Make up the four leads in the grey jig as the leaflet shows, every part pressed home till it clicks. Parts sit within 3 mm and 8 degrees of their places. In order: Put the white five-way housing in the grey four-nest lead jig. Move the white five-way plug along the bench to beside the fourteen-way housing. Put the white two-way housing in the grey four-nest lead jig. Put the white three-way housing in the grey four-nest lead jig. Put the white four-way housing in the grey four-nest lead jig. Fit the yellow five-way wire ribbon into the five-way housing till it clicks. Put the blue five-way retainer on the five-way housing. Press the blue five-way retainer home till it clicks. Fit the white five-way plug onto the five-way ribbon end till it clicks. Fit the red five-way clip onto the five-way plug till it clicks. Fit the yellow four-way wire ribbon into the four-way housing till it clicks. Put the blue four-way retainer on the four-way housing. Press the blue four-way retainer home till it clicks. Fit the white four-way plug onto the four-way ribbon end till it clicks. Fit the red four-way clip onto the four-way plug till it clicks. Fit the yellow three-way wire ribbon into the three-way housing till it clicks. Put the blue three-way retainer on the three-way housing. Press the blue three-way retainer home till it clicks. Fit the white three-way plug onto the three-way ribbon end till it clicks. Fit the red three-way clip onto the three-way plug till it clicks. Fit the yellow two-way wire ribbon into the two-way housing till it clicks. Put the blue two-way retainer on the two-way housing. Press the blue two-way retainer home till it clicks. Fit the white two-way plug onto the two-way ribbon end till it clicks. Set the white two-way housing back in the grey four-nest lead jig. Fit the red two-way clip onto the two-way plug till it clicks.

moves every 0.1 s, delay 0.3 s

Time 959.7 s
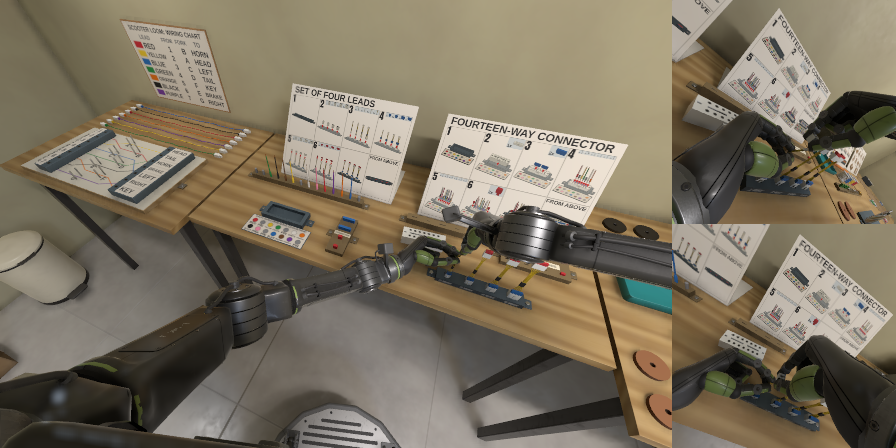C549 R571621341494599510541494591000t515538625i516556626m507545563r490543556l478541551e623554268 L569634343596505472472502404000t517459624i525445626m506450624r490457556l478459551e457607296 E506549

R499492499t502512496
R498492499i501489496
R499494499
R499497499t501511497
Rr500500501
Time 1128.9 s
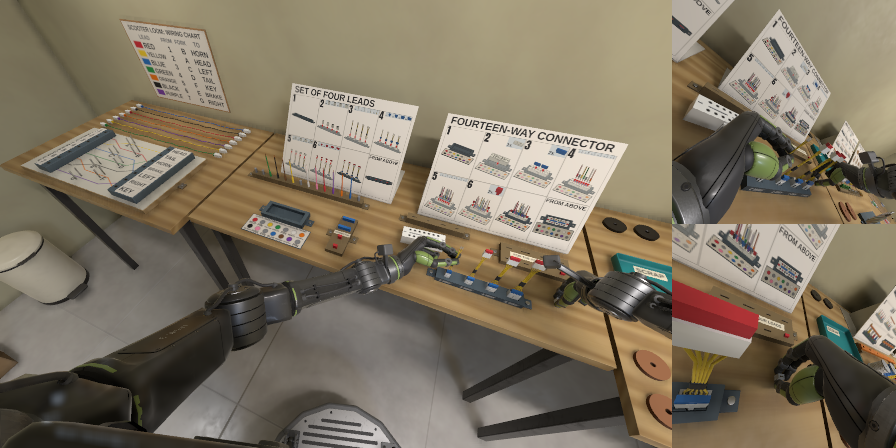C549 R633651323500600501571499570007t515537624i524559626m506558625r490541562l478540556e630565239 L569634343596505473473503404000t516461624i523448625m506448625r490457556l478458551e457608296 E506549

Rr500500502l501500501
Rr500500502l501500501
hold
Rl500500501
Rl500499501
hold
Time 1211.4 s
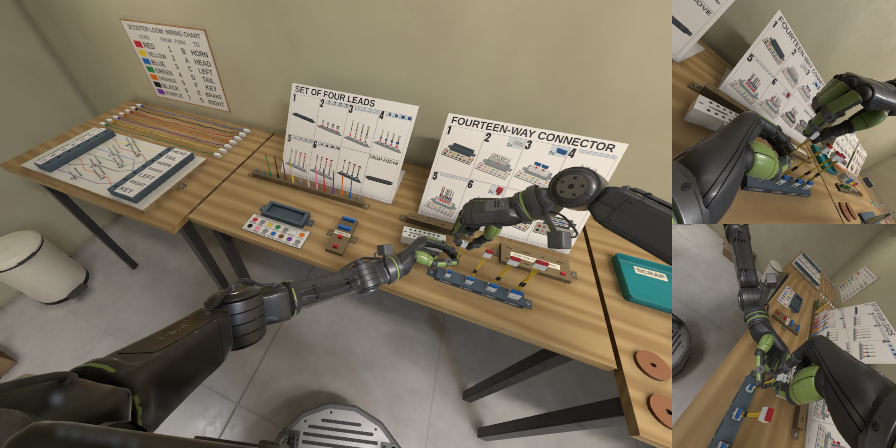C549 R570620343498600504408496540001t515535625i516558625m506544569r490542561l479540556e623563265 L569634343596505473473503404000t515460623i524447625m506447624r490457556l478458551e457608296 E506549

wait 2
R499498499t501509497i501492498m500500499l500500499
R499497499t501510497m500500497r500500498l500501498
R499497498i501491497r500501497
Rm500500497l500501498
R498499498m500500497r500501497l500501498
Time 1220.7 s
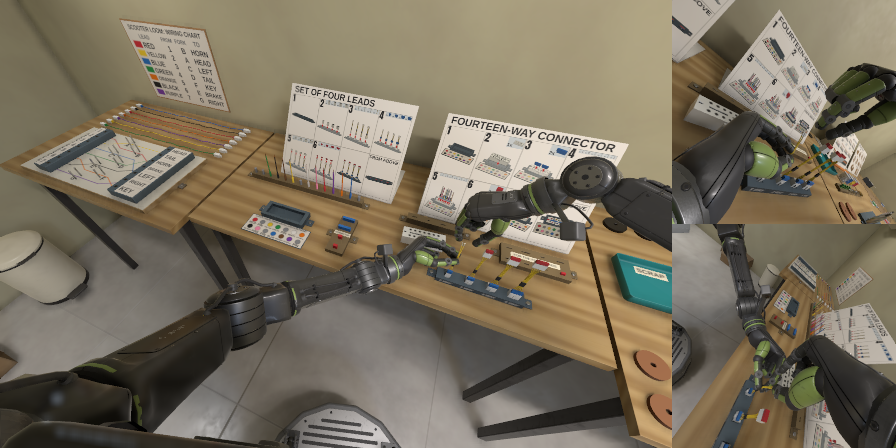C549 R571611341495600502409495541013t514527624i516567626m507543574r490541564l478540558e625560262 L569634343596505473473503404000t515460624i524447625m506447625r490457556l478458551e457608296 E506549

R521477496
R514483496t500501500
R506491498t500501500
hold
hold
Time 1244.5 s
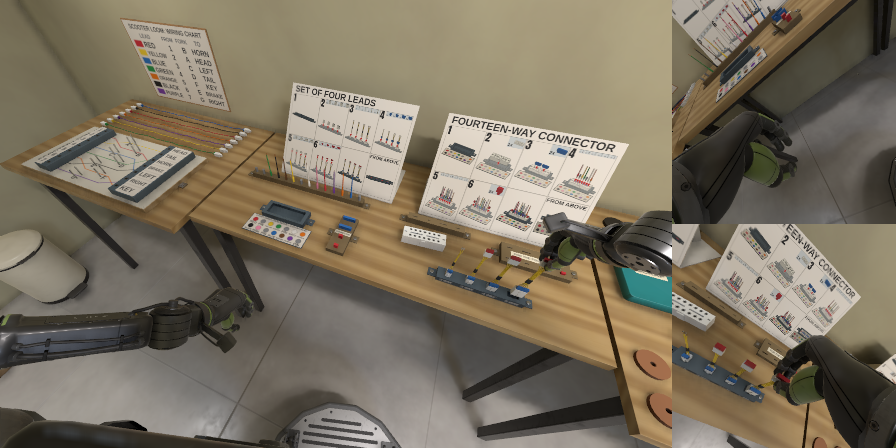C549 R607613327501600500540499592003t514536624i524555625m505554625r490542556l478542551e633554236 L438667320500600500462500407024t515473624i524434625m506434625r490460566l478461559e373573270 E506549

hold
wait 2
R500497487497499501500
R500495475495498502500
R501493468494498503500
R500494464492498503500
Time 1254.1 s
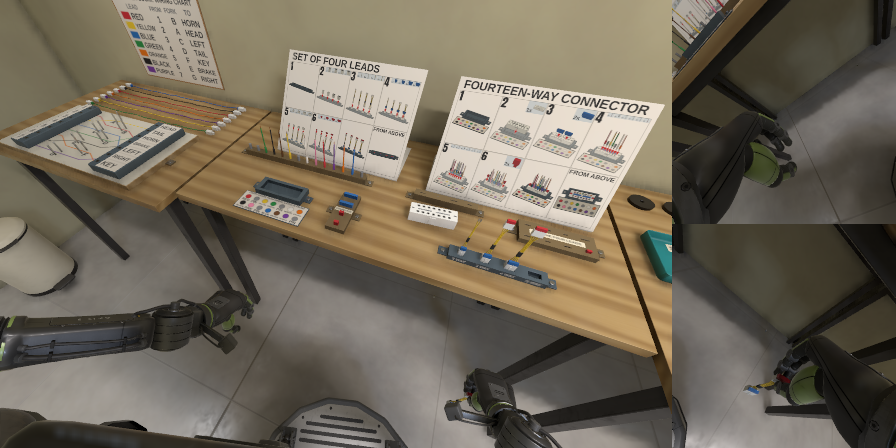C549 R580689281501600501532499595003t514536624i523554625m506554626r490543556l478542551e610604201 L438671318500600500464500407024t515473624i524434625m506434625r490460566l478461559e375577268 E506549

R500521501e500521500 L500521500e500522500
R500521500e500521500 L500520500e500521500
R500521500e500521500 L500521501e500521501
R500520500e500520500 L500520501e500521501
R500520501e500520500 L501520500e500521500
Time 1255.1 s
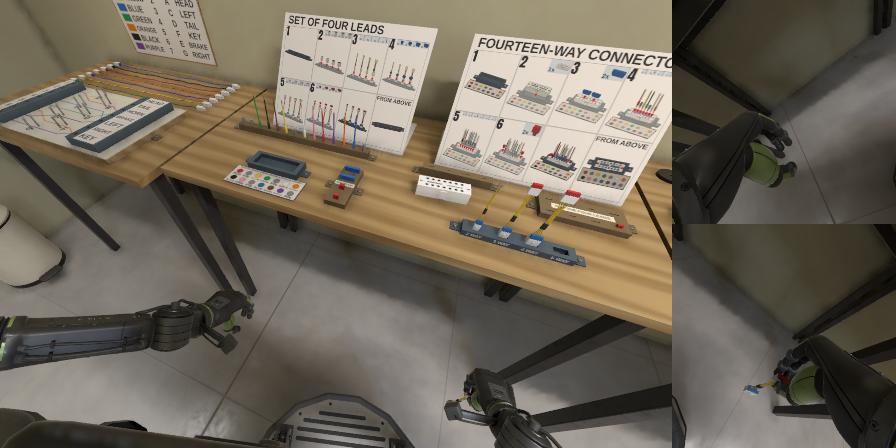C549 R580688282501600501532499595003t514536624i523554625m506554626r490543556l478542551e609603203 L438670319500600500464500407024t515473624i524434625m506434625r490460566l478461559e375576269 E506549

R500520501e500520500 L501520501e500521500
R500519500e500519500 L501519500500500500500e500519500
R500518500e500519500 L500518500e500518500
R500520501e500520500 L500520501e500520500
R500520501e500520500 L500520501e500520500
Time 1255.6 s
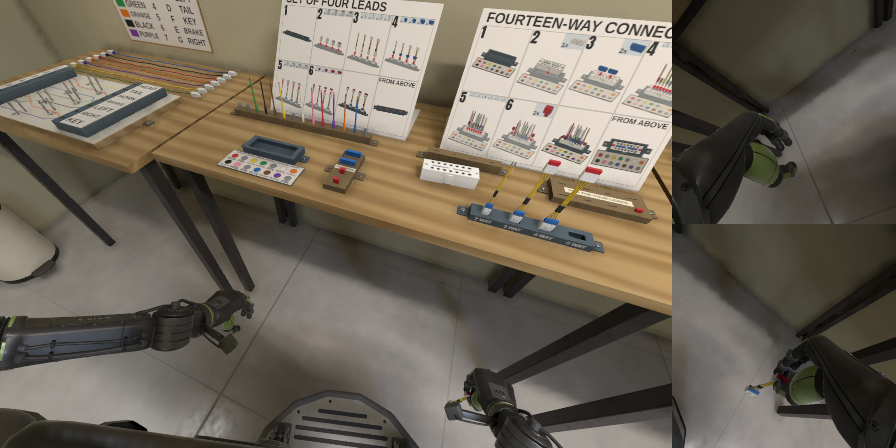C549 R579692284501600501532499595003t515536624i524554625m506554626r490543556l478542551e608607205 L437674322499600501463500407024t515473624i524434625m506434625r490460566l478461559e374580272 E506549

R500520500e500520500 L500520500e500520500
R500520500e500520499 L500520501e500520500
R501520500e500520500 L500520501e500521500
R501520501e500520500 L500520500e500520500
R500519501e501519500 L500519500e500519500
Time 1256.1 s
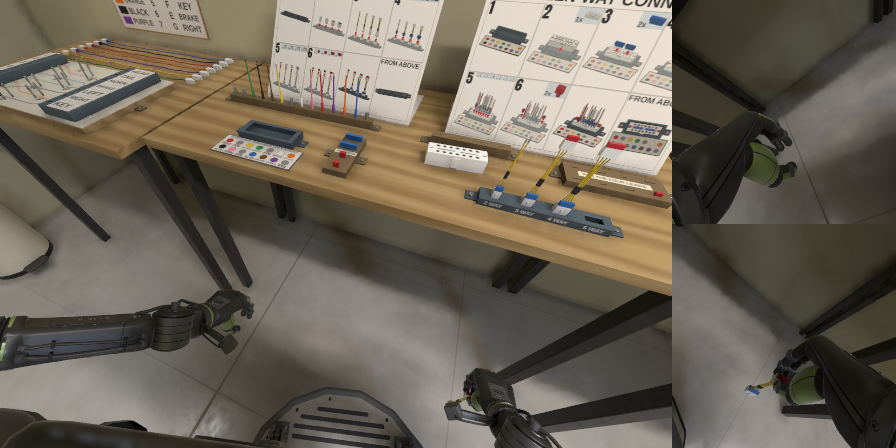C549 R583691283501600501533499594003t515536624i524554625m506554626r490543556l478542551e612607204 L442673321500600501463500407024t515473624i524434625m506434625r490460566l478461559e378580272 E506549

R500519501e500520500 L500519501e500520500
R500520500e500520500 L500519501e500520500
R500519500e500520500 L500519500e500520500
R500520500e500520500 L501520500e500521500
R500520500e500520500 L500521500e500521500
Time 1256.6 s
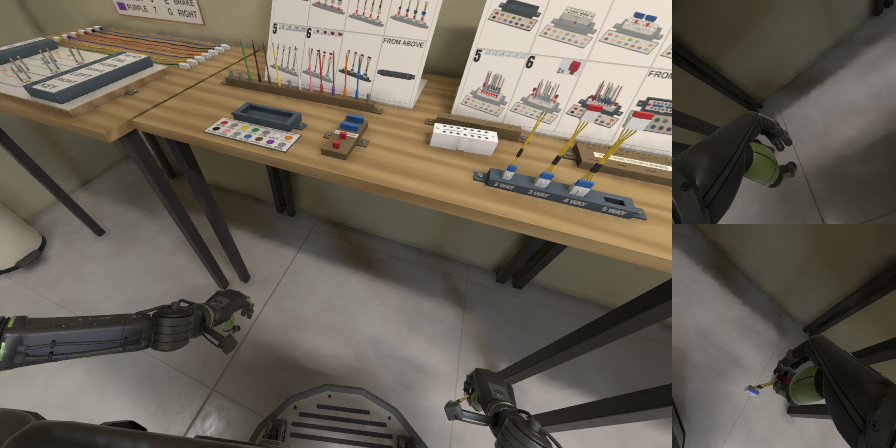C549 R582691279501600501533499594003t515536624i524554625m506554626r490543556l478542551e611606199 L441672317500600501463500407024t515473624i524434625m506434625r490460566l478461559e377579267 E506549

R500520501e500520500 L500520501e500520500
R500518501e501519500 L500517501e499519500
R500515500e503517500 L500515500e499517499
R500511500e503514499 L500512500e498514499
R500508501e501509499 L500508501e499510500
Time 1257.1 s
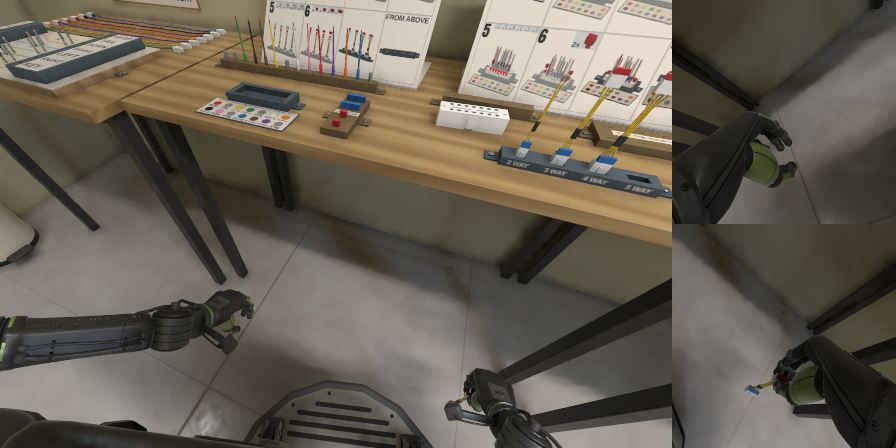C548 R581688281501600501533499594003t515536624i524554625m506554626r490543556l478542551e610602202 L439670319500600501463500407024t515473624i524434625m506434625r490460566l478461559e376575270 E506549

R500505500e500505500 L500505501
Re500502500
R500501500
hold
hold
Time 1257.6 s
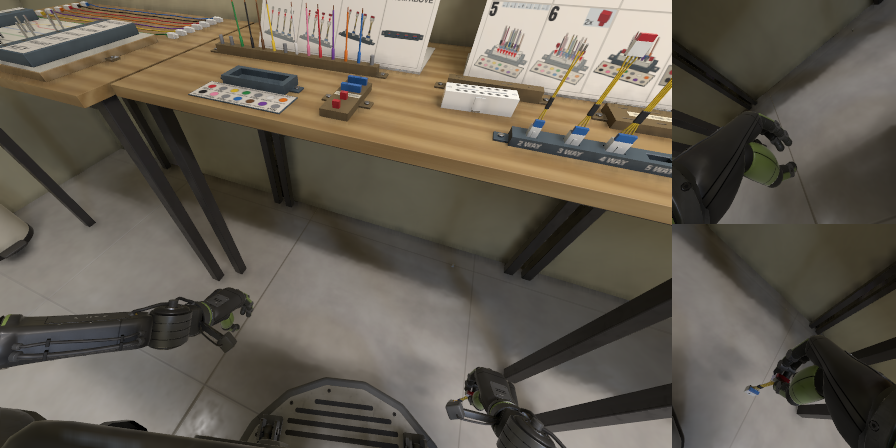C549 R580686281501600501533499594003t515536624i524554625m506554626r490543556l478542551e610601201 L438668319500600501463500407024t515473624i524434625m506434625r490460566l478461559e374574269 E506549

R500501501 L500501500
R500506501e500506500 L500506500e500506500
R500514500e500514499 L500514500e500514500
R500520500e500520499 L501520500e500520500
R500522500e500521500 L500522501e500522500
R500519500e501519500 L500519501e500519500
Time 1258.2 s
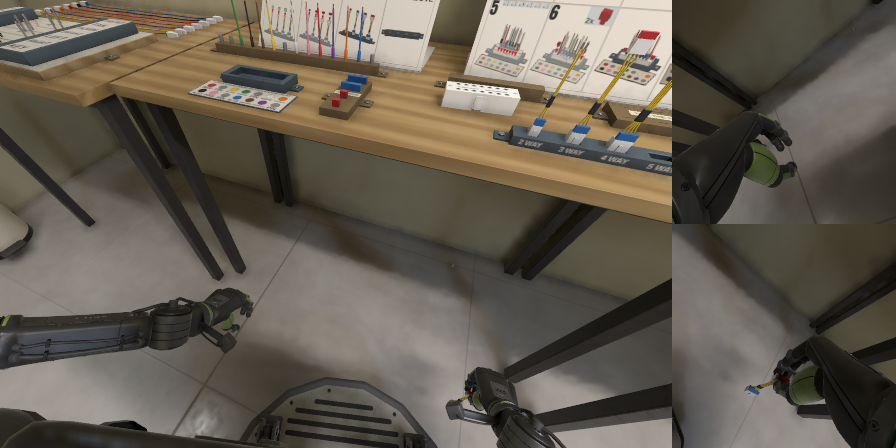C548 R580684282501600501534499594003t515536624i524554625m506554626r490543556l478542551e609600202 L439666322500600501462501408024t515473624i524434625m506434625r490460566l478461559e374572273 E506549

R500512501e501513499 L500512500e499513500
Re500505499
hold
hold
R500501500
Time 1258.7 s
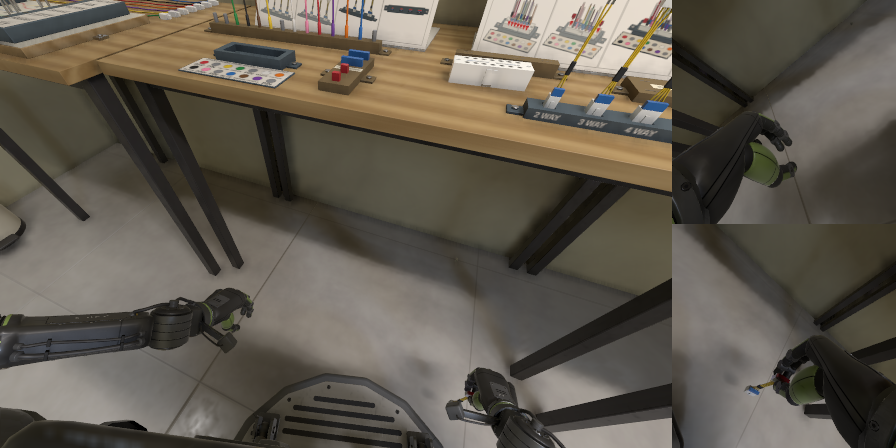C549 R580688278501600501533499595003t515536624i524554625m506554626r490543556l478542551e610603199 L438670315500600501463500407024t515473624i524434625m506434625r490460566l478461559e374576266 E506549

hold
E504499
E521496
E548491
E580486
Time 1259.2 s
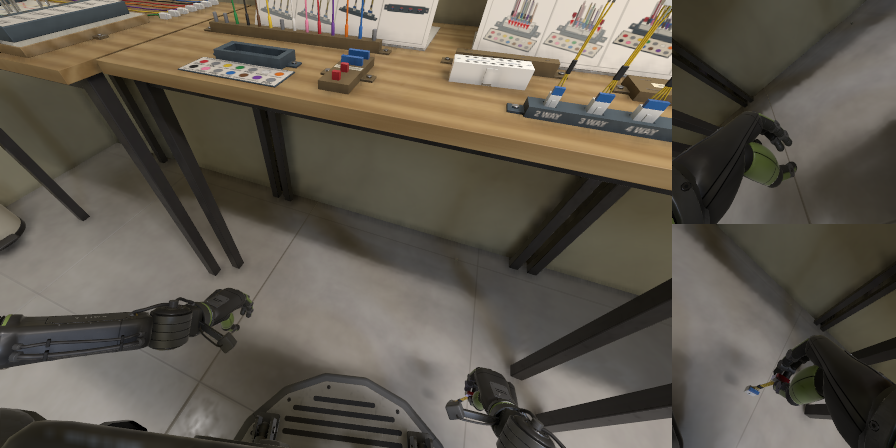C549 R580687278501600501533499595003t515536624i524554625m506554626r490543556l478542551e610603199 L438669316500600501463500407024t515473624i524434625m506434625r490460566l478461559e375575266 E506549

E610480
E634476
E649473
E655472
E650473
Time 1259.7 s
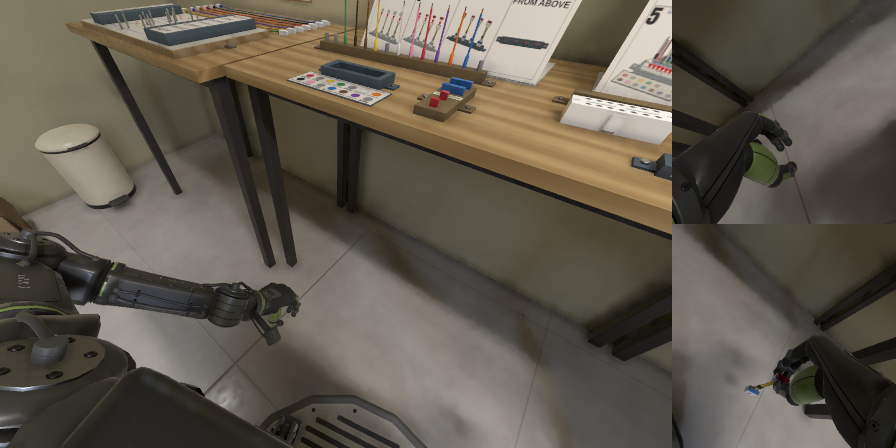C546 R590687252501600500559499581003t515536624i524554625m506554626r490543556l478542551e595602168 L466669330500600501437500422024t515473624i524434625m506434625r490460566l478461559e390575301 E527545

E636476
E613480
E583485
Rt501514495 E549491
hold
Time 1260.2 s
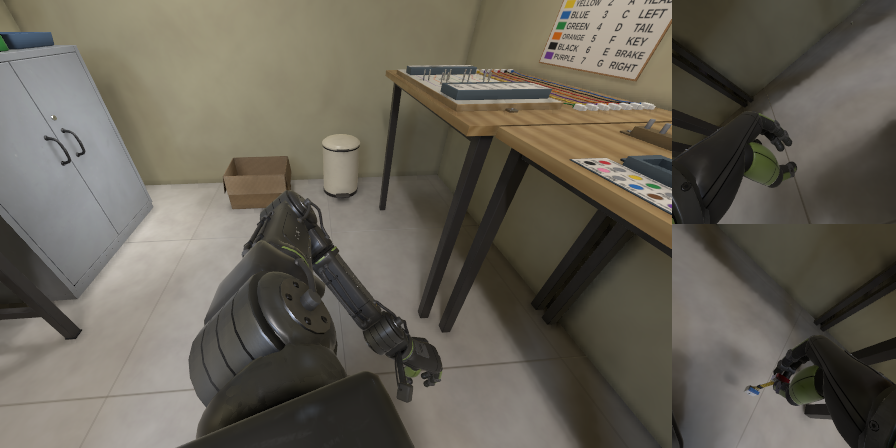C538 R580691178501600499599499513003t515536624i524554625m506554626r490543556l478542551e522606116 L550673322500600500400500492024t515473624i524434625m506434625r490460566l478461559e478579356 E573537

hold
hold
hold
hold
hold
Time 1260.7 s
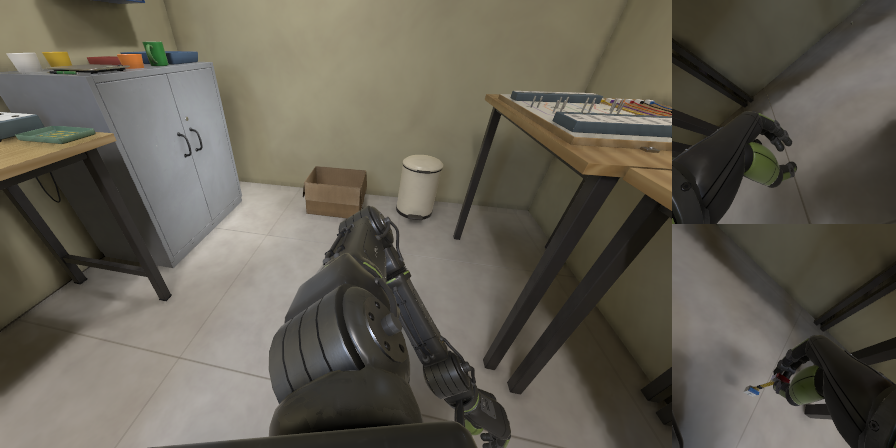C534 R560687155501600499599499484003t515536624i524554625m506554626r490543556l478542551e487603112 L573669301501600500402500521024t515473624i524434625m506434625r490460566l478461559e514575355 E586534

E499500
E491500
E476500
E455500
E432500
E409500
E388500
E369500
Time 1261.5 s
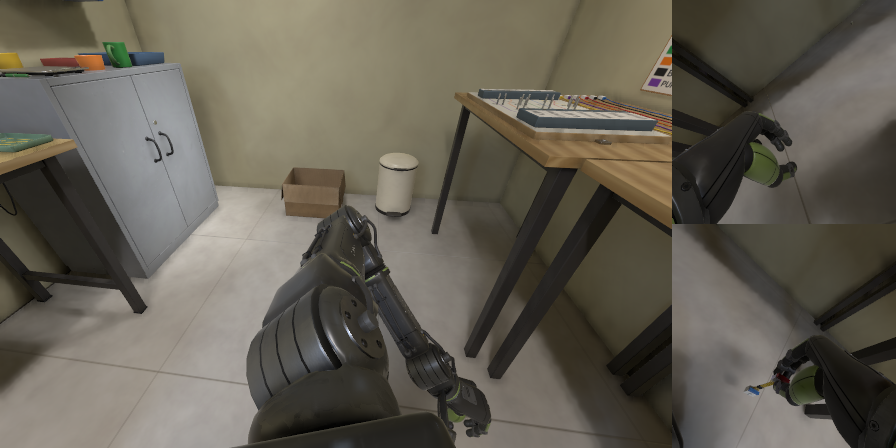C534 R568691163501600499600499493003t515536624i524554625m506554626r490543556l478542551e499606114 L567672310500600500401500511024t515473624i524434625m506434625r490460566l478461559e503578359 E579534

E353500
E340500
E329500
E322500
E317500
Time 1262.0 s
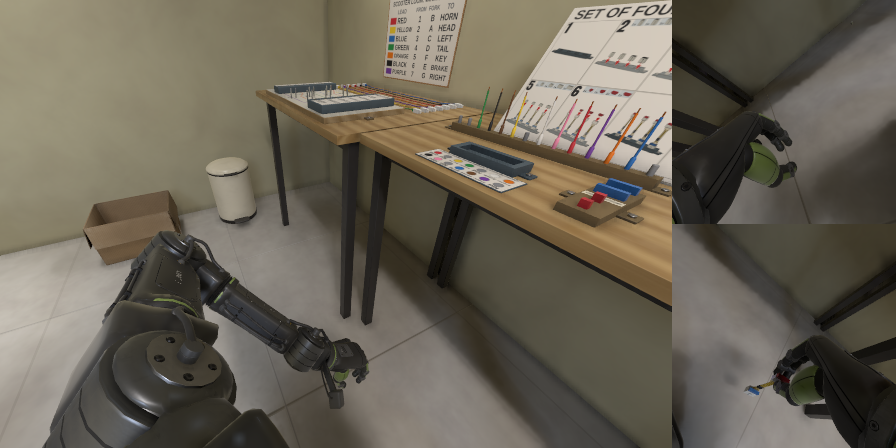C534 R590691217501600500585499552003t515536624i524554625m506554626r490543556l478542551e562607136 L504673336500600501412500452024t515473624i524434625m506434625r490460566l478461559e423579338 E541534

E316500
E319500
E325500
E335500
E347500
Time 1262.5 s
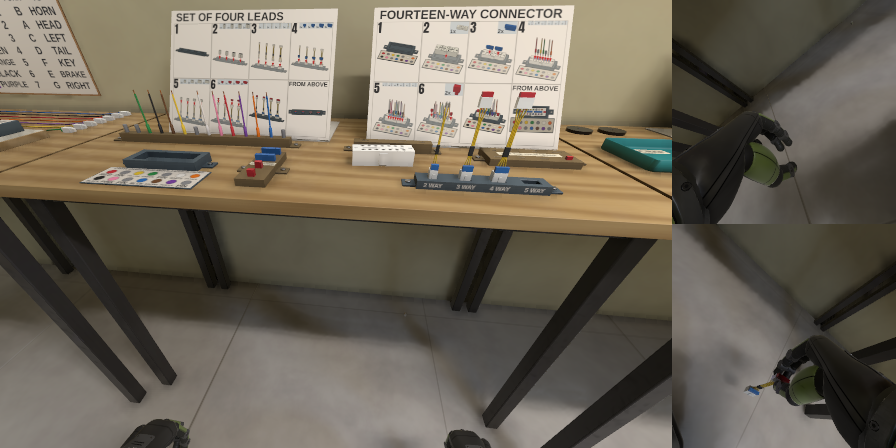C535 R565693297501600501506499600003t515536624i524554625m506554626r490543556l478542551e615608228 L418675295500600500490500401024t515473624i524434625m506434625r490460566l478461559e370581230 E485534

Rm499491495 E362500
E380500
E400500
E422500
E445500
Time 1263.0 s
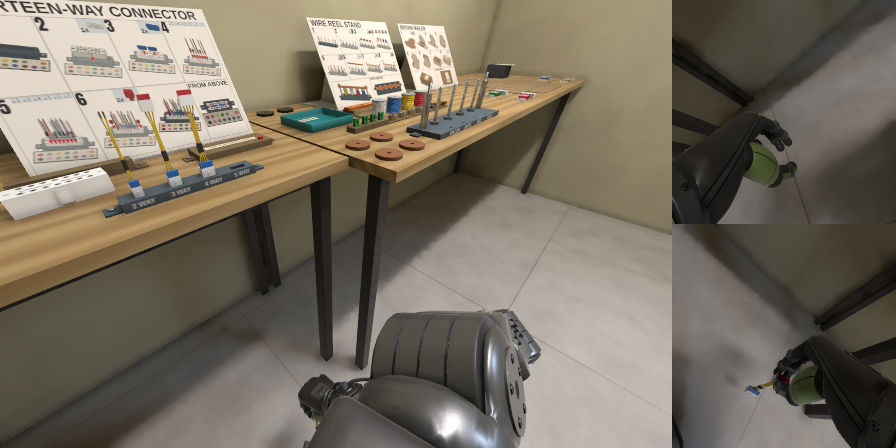C534 R485692322500600501427499568003t515536624i524554625m506554625r490543556l478542551e570607317 L393674207499600500570500429024t515473624i524434625m506434625r490460566l478461559e413580129 E435534

E468500
hold
hold
hold
hold
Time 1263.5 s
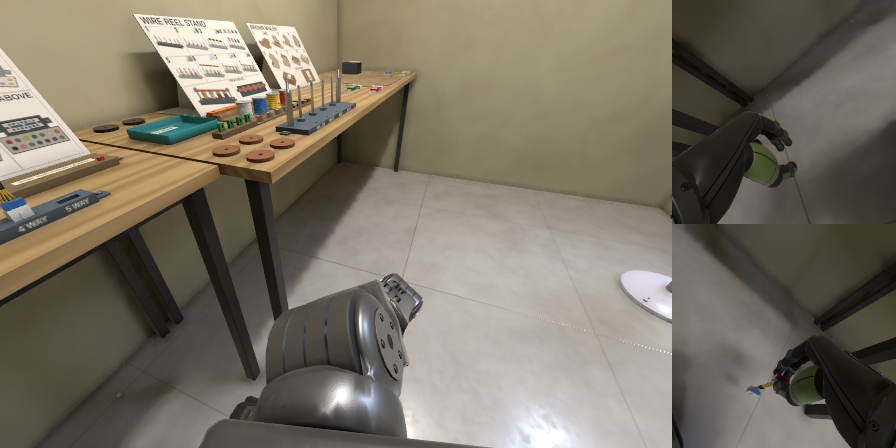C534 R448689307499600501405499531003t515536624i524554625m506553625r490543556l478542551e527604338 L413671165499600500594500465024t515473624i524434625m506434625r490460566l478461559e464577102 E415534

hold
Rm500493496
E502501
E519507
E548517
E579529
E598536
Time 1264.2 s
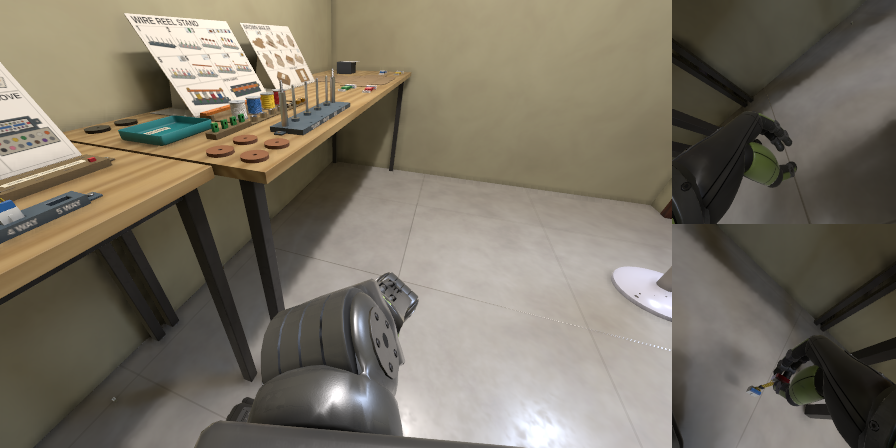C534 R447689306499600501404499529003t515536624i524554625m506554625r490543556l478542551e525604339 L415671163499600500594500467024t515473624i524434625m506434625r490460566l478461559e467577101 E414535

E598536
E578528
hold
hold
hold
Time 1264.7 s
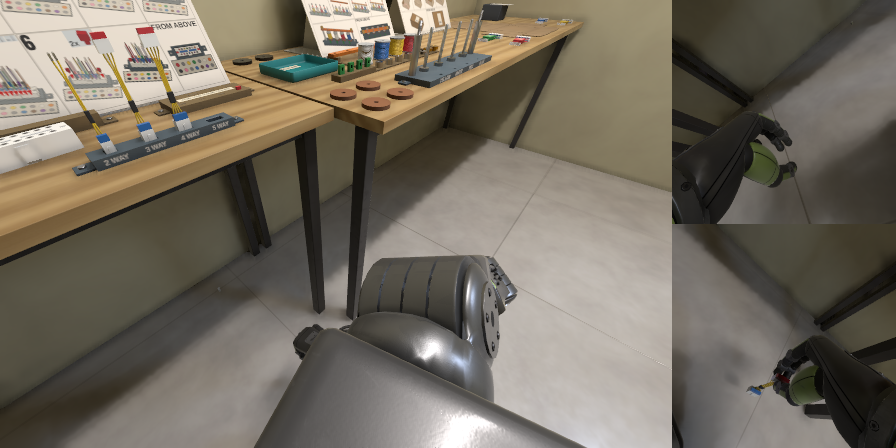C542 R482686322500600501422499563003t515536624i524554625m506554625r490543556l478542551e566601323 L398668202499600500575500434024t515473624i524434625m506434625r490460566l478461559e423574125 E439543

hold
hold
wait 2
B500500503
B500500513
B500500530
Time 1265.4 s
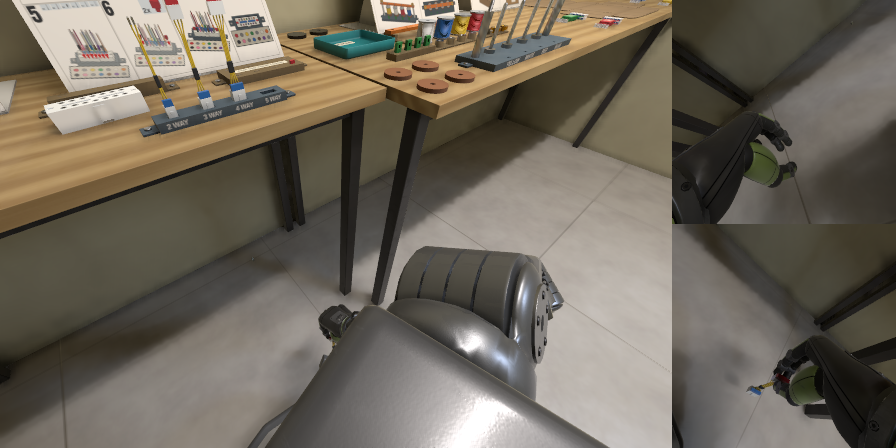C546 R496687324500600501434499575003t515536624i524554625m506554625r490543556l478542551e579602310 L392669220499600500562500422024t515473624i524434625m506434625r490460566l478461559e404575140 E446546

B500500546
B500500558
B500500564
B500500564
B500500559
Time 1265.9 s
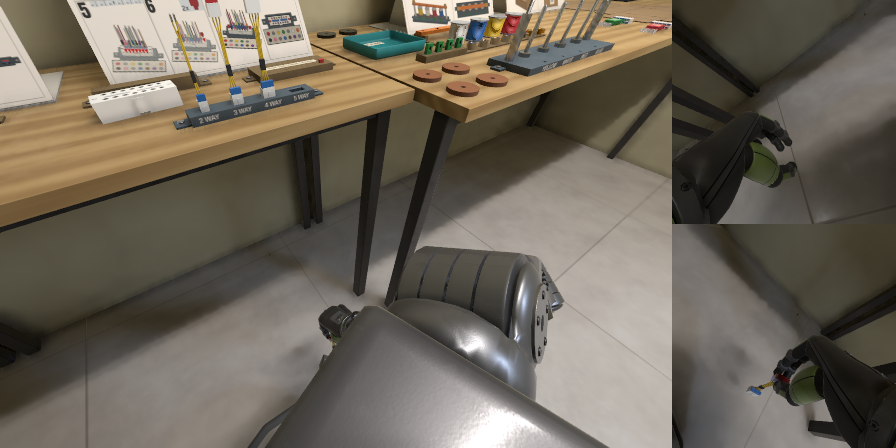C545 R492687325500600502431499572003t515536624i524554625m506554625r490543556l478542551e576603315 L393669216499600500566500425024t515473624i524434625m506434625r490460566l478461559e408575137 E446546

B500500549
B500500535
B500500518
hold
hold
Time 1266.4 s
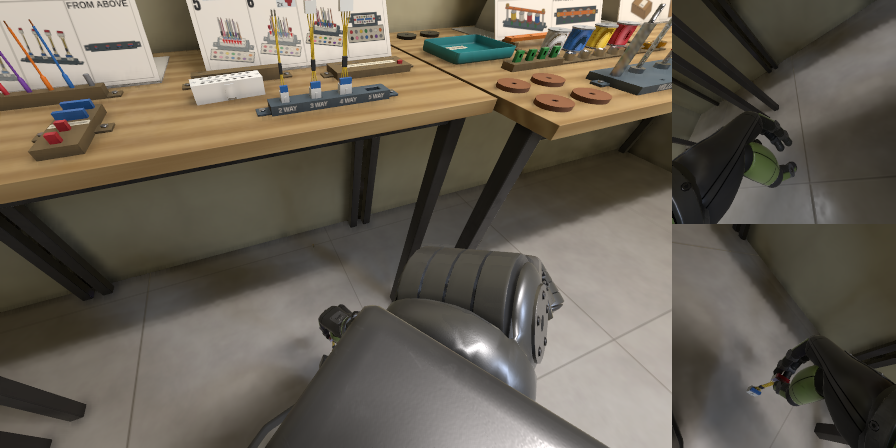C546 R490688325500600501434499575003t515536624i524554625m506554625r490543556l478542551e575603311 L388670219499600500563500422024t515473624i524434625m506434625r490460566l478461559e399576141 E446546

B500500500
hold
R500502511501503500500t500514496i498493497m499493498
R500505526502506501500
R499508537503508502500
R499509541504509502500
